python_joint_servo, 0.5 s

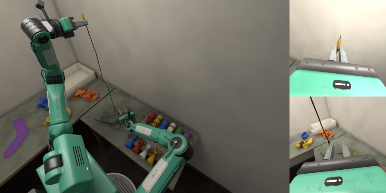R joints 110 2 -118 106 -20 -26 -47, 499 270 260, 28 93 -25, 96 -29 0, 27. L joints 136 50 -53 90 61 -103 -123, 464 398 868, 98 14 -16, 20 -88 42, 10. Torso joints 629. Base. Camera 154 -285 1145, 48 44 -76, 69 -73 1
right.servo_j([1.915, 0.031, -2.065, 1.854, -0.350, -0.457, -0.829])
right.gripper.move(0.027)
left.servo_j([2.376, 0.866, -0.931, 1.572, 1.069, -1.790, -2.145])
left.gripper.move(0.010)
torso.move(0.629)
base.move(0.000, 0.000, 0.000)

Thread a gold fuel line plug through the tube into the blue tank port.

left.gripper.move(0.000)
